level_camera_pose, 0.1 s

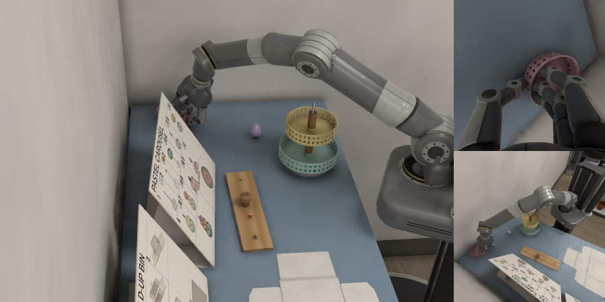R -111 1212 1754, -25 94 23, -69 -34 64, 0, tips 0 -14 175, 30 19 178, 0 8 176, -30 17 178. Base. Camera 1245, 1 61 79, 100 -1 0
R472803689475594523431466564000t500500500i500500500m500500500r500500500 B500500500

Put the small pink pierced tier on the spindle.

R472802689475594523431466564000t500522489i500488496m500489496r500486495
